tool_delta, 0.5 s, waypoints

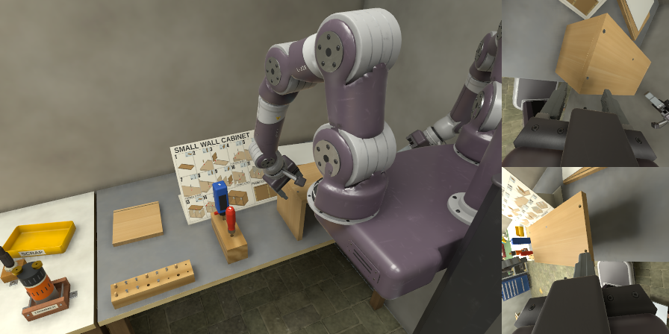R 505 620 928, -65 74 16, 74 58 33, 0. L 120 617 776, 42 81 40, 70 -57 42, 66. Base. Camera 1659, -1 57 82, 100 2 0

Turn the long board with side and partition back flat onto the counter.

R499502498501500500500 L498502500500500500460 B500499500
